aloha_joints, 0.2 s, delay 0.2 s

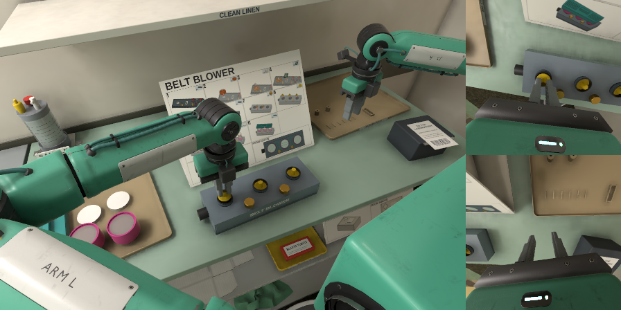R joints 81 67 -73 119 -89 99 49, 486 -338 121, -1 0 -100, 5 -100 0, 34. L joints 99 38 -99 121 94 -83 75, 467 118 90, 0 0 -100, -14 -99 0, 11. Torso joints 554. Base. Camera 96 294 610, 62 -35 -70, -52 -85 -4
[1.732, 0.659, -1.736, 2.114, 1.641, -1.451, 1.301, 0.10, 1.409, 1.172, -1.274, 2.080, -1.548, 1.731, 0.849, 0.31, 0.554, 0.000, 0.000, 0.000]

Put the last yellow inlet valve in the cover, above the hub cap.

[1.719, 0.655, -1.745, 2.116, 1.620, -1.442, 1.308, 0.07, 1.409, 1.172, -1.274, 2.080, -1.548, 1.731, 0.849, 0.31, 0.554, 0.000, 0.000, 0.000]
